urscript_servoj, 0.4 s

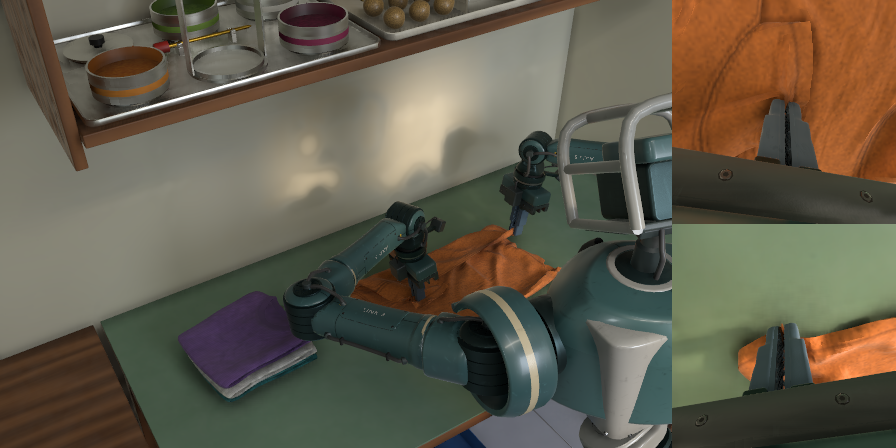R joints 87 32 -96 68 -82 78 -63, 572 -186 28, -2 14 -99, -99 -14 0, 4. L joints 78 39 -84 99 -96 80 -23, 470 119 26, 3 -18 -98, -99 -13 0, 2. Torso joints 315. Base. Camera -565 680 1075, 75 -28 -59, -38 -93 -4
servoj([1.5266, 0.5510, -1.6829, 1.1829, -1.4325, 1.3641, -1.0980]) # right
rq_move(247) # right
servoj([1.3551, 0.6729, -1.4742, 1.7353, -1.6774, 1.3923, -0.3950]) # left
rq_move(250) # left
set_torso([0.315])
set_base([0.000, 0.000, 0.0000])

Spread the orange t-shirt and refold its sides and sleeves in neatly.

servoj([1.5522, 0.5618, -1.6763, 1.2047, -1.4558, 1.3491, -1.0859]) # right
rq_move(241) # right
servoj([1.3893, 0.6635, -1.4519, 1.7050, -1.6354, 1.4348, -0.4163]) # left
rq_move(255) # left
